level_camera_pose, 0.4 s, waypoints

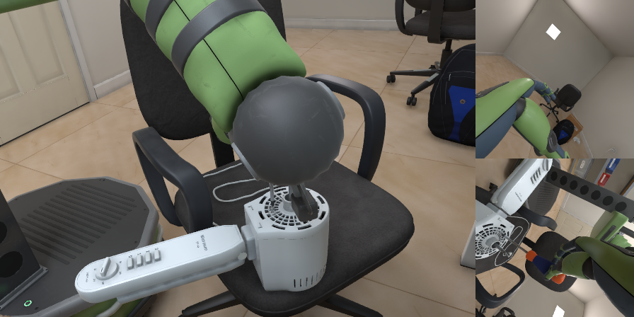R 35 210 478, 46 19 87, -88 24 42, 21, tips 27 49 144, 23 87 145, 6 83 146. L -294 -27 1281, 96 27 -11, -15 12 -98, 118, tips 15 27 141, 23 -110 144, 6 -110 144. Camera 987, -5 52 86, 100 10 0
R509553369546519587412524542021t500500500i500500500m500500500 L427493570596527489485512402118t500500500i500500500m500500500

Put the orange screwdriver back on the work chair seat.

R509549369547519586413525542006t500535487i500478497m500485496 L426493570596527489485512402118
